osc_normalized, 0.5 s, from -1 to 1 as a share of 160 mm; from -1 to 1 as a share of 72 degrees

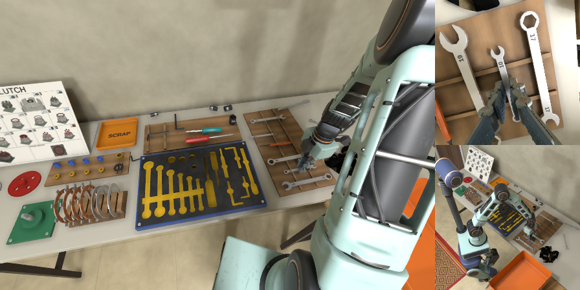R 455 -46 38, 0 0 -100, -87 -50 0, 9. Base. Camera -9 157 680, 58 18 -80, 30 -96 0

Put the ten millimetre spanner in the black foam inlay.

[-0.077, 0.144, 0.311, -0.001, -0.002, 0.047, 1.00, 0.000, 0.000, 0.000]
